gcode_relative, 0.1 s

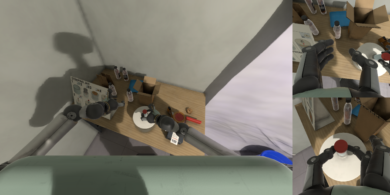R 443 8 208, 58 51 -64, 65 -76 -1, 23, tips 0 -21 144, 23 77 145, 0 20 146, -23 78 145. L 494 191 288, 69 -20 -69, -29 -96 -1, 40, tips 0 29 145, 23 -28 146, 0 -28 146, -23 -28 147. Base. Head 0 54. Camera 123 1 851, 58 0 -81, 0 -100 0

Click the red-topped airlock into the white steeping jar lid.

T1 G91 G1 X0.0 Y0.0 Z0.0 A0.0 B0.0 C0.0 S8.1
T2 G91 G1 X0.0 Y0.0 Z0.0 A0.0 B0.0 C0.0 S40.3
